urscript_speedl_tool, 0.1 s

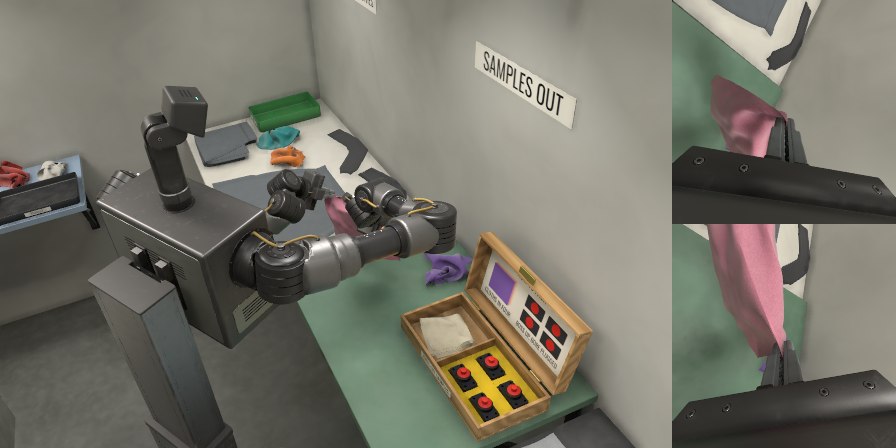R 30 1118 1434, 25 71 66, 47 -68 56, 3. L -122 1083 1551, 57 59 57, 41 -81 43, 2. Base. Camera 1376, -6 61 79, 100 9 0

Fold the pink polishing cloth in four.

speedl(in_tool([-0.004, 0.002, -0.010, 0.00, 0.00, 0.00]), a=5) # right
rq_move(254) # right
speedl(in_tool([0.012, -0.001, -0.002, 0.02, 0.07, -0.71]), a=5) # left
rq_move(255) # left
set_base([0.000, 0.000, 0.00])
